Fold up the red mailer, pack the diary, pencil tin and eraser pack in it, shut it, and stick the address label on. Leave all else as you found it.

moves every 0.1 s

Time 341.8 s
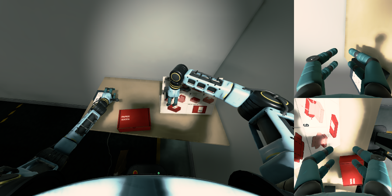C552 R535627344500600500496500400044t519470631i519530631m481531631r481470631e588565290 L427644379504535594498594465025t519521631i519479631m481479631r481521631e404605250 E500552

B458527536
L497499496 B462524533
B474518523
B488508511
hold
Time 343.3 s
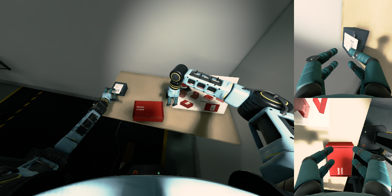C552 R536626345500600500496500400044t519470631i519530631m481531631r481470631e592565293 L428644380505535594498594466025t519521631i519479631m481479631r481521631e408606256 E500552

hold
hold
R500502499 L501502499
R500508499e499509501 L501508499e501509502
R500517499e499518501 L500517499e501518502
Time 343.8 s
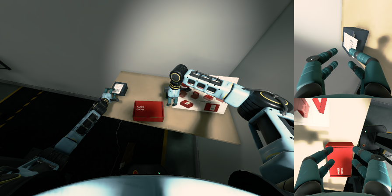C552 R536627345500600500496500400044t519470631i519530631m481531631r481470631e592565293 L428645380505534594498594466025t519521631i519479631m481479631r481521631e409606256 E500552

R500527499e499527501 L500526499e502526502
R500532499e498530500 L500531499e504530502
R501533499e499531500 L500532499e504530502
R501529499e499529500 L500529499e501529502
R501521499e500526501 L500522499e497525502
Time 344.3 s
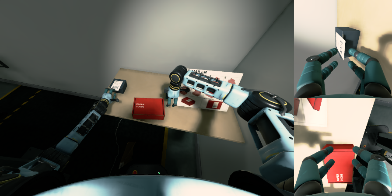C552 R536628345500600500496500400044t519470631i519530631m481531631r481470631e592567293 L428646380505534594498594466025t519521631i519479631m481479631r481521631e410607256 E500552

R500512499
hold
hold
hold
L501500506
